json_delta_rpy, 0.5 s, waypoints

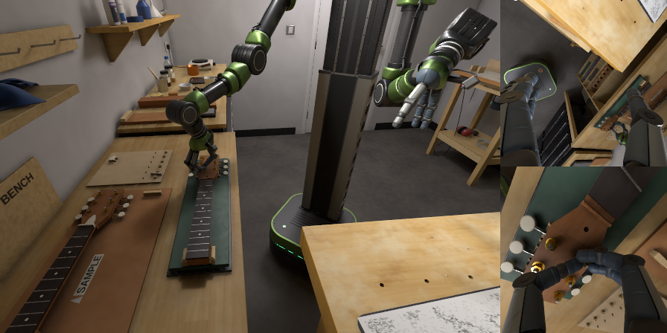R 646 -245 50, 14 -3 -99, 98 -15 14, 0, tips 0 -9 129, 12 0 127, -12 14 132. L 440 324 299, 27 -9 -96, 91 -31 29, 126, tips 0 75 145, 12 -74 147, -12 -74 147. Base. Camera 1137 335 557, -67 -49 -56, -58 81 -2

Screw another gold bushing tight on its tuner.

{"right": {"position": {"x": 1.1, "y": 0.0, "z": -0.2}, "rotation": {"roll": 0.1, "pitch": -0.1, "yaw": 0.1}, "grip": 0.10, "thumb": {"thumb_x": 0.0, "thumb_y": -6.2, "thumb_z": 0.9}, "index": {"index_x": 0.0, "index_y": 13.1, "index_z": 2.9}, "middle": {"middle_x": 0.0, "middle_y": 1.0, "middle_z": -1.2}}, "left": {"position": {"x": 0.0, "y": -0.3, "z": 0.0}, "rotation": {"roll": 0.0, "pitch": 0.1, "yaw": 0.0}}, "base": {"forward": -0.1, "left": 0.1, "turn_left": 0.0}}
